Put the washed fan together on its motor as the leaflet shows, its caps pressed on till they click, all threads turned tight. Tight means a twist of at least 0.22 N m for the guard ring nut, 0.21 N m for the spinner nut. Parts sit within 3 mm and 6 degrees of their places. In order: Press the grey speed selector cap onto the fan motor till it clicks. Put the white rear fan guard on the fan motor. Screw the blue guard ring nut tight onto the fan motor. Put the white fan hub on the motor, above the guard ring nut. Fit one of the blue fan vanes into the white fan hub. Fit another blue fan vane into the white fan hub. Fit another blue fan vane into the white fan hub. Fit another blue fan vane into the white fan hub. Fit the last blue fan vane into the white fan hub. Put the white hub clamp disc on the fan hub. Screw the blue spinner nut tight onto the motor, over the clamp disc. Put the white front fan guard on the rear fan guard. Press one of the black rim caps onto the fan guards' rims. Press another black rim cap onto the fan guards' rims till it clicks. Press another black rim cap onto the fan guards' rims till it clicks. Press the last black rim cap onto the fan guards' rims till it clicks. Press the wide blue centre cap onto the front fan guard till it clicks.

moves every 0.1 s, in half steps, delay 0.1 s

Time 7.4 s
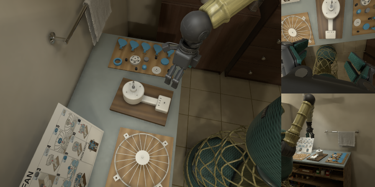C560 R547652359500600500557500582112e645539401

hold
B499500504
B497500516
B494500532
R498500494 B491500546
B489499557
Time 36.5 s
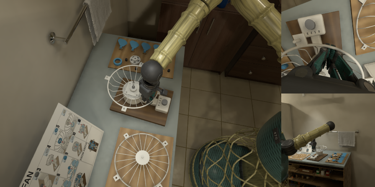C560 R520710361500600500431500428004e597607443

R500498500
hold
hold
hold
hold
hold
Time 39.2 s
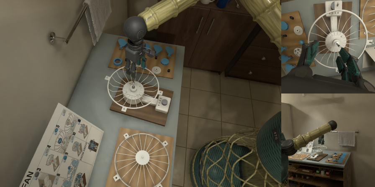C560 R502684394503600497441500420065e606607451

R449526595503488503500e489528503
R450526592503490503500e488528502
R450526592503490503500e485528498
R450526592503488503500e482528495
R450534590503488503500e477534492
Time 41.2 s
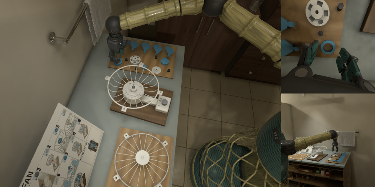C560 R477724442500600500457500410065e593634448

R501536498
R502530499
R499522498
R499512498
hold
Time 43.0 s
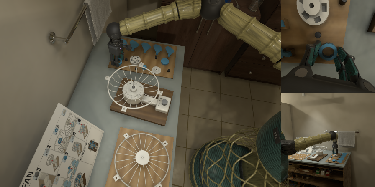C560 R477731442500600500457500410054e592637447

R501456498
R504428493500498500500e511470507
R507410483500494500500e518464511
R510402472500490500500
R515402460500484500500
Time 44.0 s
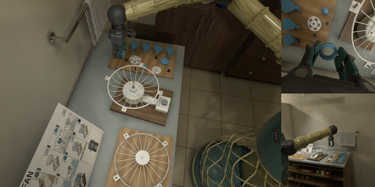C560 R485693422500600500482500402054e601616451

R537458401500464500500e510474499
R539462401499464498500e507476496
R539462401498462499500e502476491
R537464401498462499500e498476488
R538470403499464498500e493480485
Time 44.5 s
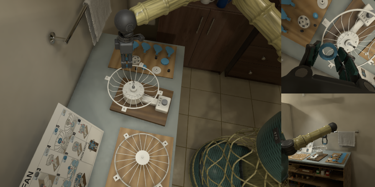C560 R495682397499600500516500401054e603608449

R536504410499466498500e488498489
R529542424500472500500
R516574457500484500500
R506586484498494499500
R501572496e489534503
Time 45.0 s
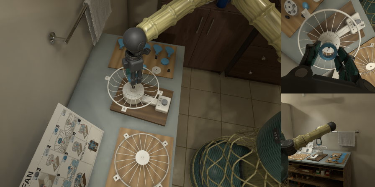C560 R503690379500600501539501408054e599611447

R500550500e493528504
R500524500
hold
hold
R502500499
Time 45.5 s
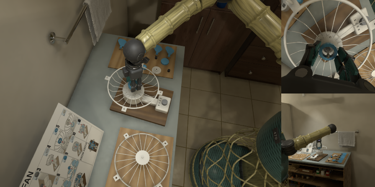C560 R503699378500600500539500408054e598615447

hold
hold
hold
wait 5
R499502498
R499508498
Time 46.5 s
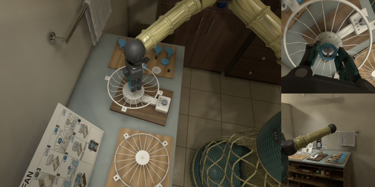C560 R503700378500600500539500408054e598615447

R499512498502500501500
R498510499
R498508499
R499510498
R502510499
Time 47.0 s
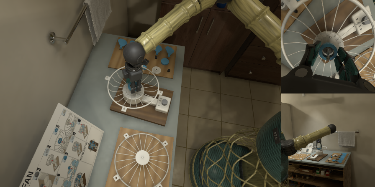C560 R502703378500600501539501408054e597616447

R502508501
R502508501
R500510500
R499512498
R499510498
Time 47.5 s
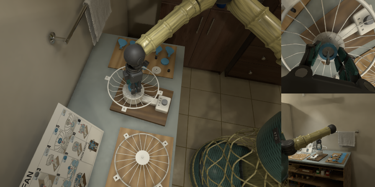C560 R503705378500600500539501408054e597616447

R500500500
hold
hold
hold
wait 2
R499500498500504500500
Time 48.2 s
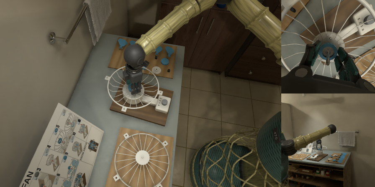C560 R503705378500600501539501408054e597616447

R499500498500530500500
R499500498500556500500
R499500498500568500500
R499500498500570500500
R499498498498570501500
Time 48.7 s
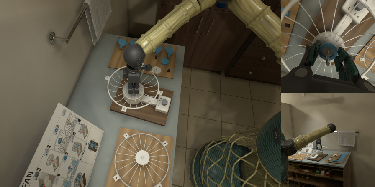C560 R503705378500600501492501400054e597612445

R499498498499570502500
R500498500499570502500
R499498498499570502500
R499498498498570501500
R499498498498570501500
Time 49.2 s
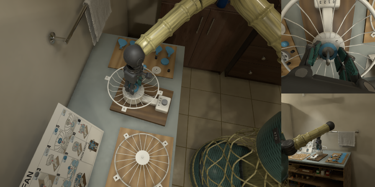C560 R503705378500600501432501427054e596606442

R499498498501570502500
R500498500501570502500
R500498500501570502500
R500498500500570500500
R499498498500568500500
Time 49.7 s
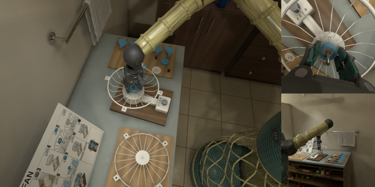C560 R502706378501600501401501484054e596599437

R499498498501570502500
R499498498500570500500
R499498498500570500500
R499498498501570502500
R499498498499570502500
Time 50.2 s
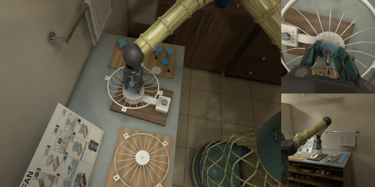C560 R502706379501600500413501549054e595592431

R499498498499570502500
R499498498500570500500
R499498498500570500500
R499498498500570500500
R499498498500570500500
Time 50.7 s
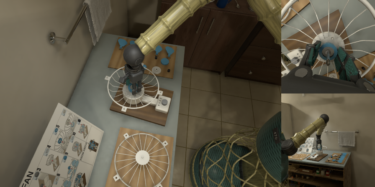C560 R502706379500600500461501592054e594584424

R499500498500570500500
R499500498500568500500
R499500498499568502500
R499498498499570502500
R499498498498570501500
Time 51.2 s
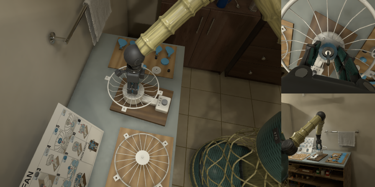C560 R503706379499600500526500596054e593576412

R499500498498570501500
R499500498498570501500
R499498498498570501500
R499498498501570502500
R499498498501570502500
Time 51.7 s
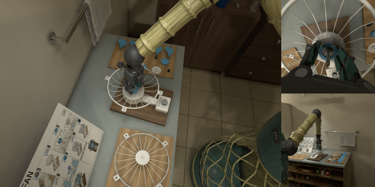C560 R503706379499600500580500560054e592569399

R499498498501570502500
R499498498499570502500
R500500500499570502500
R500500500501570502500
R499498498500568500500
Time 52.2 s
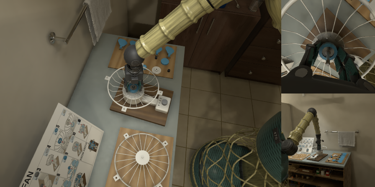C560 R503706379500600500600500497054e590565384

R499498498500568500500
R499498498500570500500
R500500500500570500500
R500500500500568500500
R500500500500570500500
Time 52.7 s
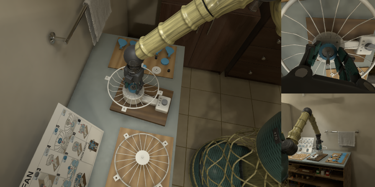C560 R503706379500600500577500436054e588563369

R499498498500570500500
R499498498500570500500
R499498498500570500500
R500500500500568500500
R500498500498556501500
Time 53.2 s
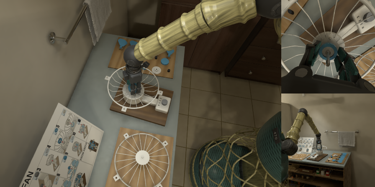C560 R503706379500600501521501402054e586565353

R500498500500528500500
hold
R500498500498500501500
hold
hold
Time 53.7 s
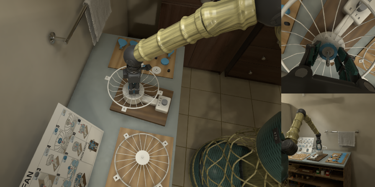C560 R503706379500600501508501400054e586565350

R500498500500500500510
R500498500500500500509
hold
hold
R502502499500478500500
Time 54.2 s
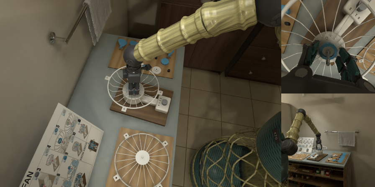C560 R503706379500600501508501400063e586565350

R501502498500434500500e508490556
R502500499500400500500
R501498502500388500500
R500498500500386500500
R499500498500386500500e510502589
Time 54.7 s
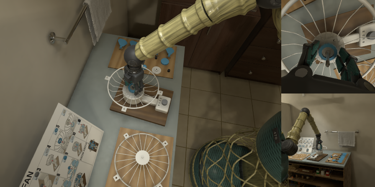C560 R503706379500600501581501442063e588563368

R500500500500388500500
R501500502499388498500e509510585
R499500498501388498500e509516585
R499500498502388499500
R502500499500388500500
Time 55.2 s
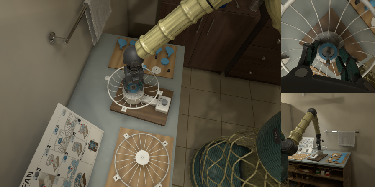C560 R503706379500600501590499544063e591567391

R502500499500388500500
R500500500500388500500e509534579
R499500498499388498500
R500500500499386498500
R500500500500388500500e507540567
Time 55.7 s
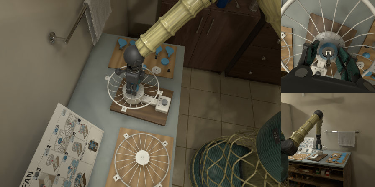C560 R503706379500600500504500600063e593575411

R499500498500388500500
R502500499500388500500e507542558
R502500499502388499500
R502500499502388499500e504542549
R499500498500388500500
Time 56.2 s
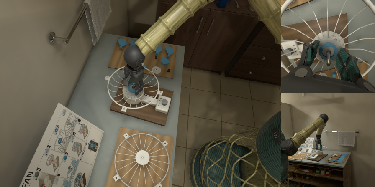C560 R503706378500600501415499552063e595586426

R500500500500390500500
R500500500500392500500e504538534
R501500498502392499500
R499500498500392500500e502538529
R499500498499392498500
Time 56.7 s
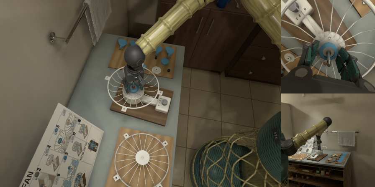C560 R503706378499600501411500454063e596596435

R500500500501394498500e503534524
R499500498500396500500
R500500500500402500500
R502500499500436500500e502518512
R501500498500476500500
